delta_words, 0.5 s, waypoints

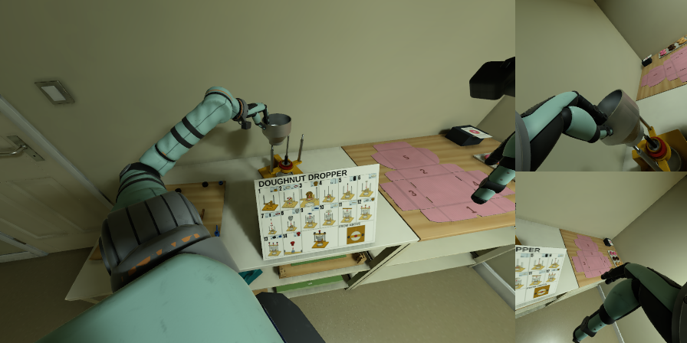R 300 173 159, 0 100 0, 79 0 61, 81, tips 13 -10 103, 18 89 104, 3 90 105. L 15 300 554, 34 91 25, -60 42 -69, 0, tips 13 -32 105, 19 -43 106, 4 -46 105. Base. Head 52 41. Camera 655, -3 69 73, 100 4 0

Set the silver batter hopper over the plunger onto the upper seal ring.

R left 1 near 1 tipaway 0 L right 58 up 9 away 46 tipaway 1 ccw 4 tipright 2 open 1t504487496i498507496m500503498 B500500500
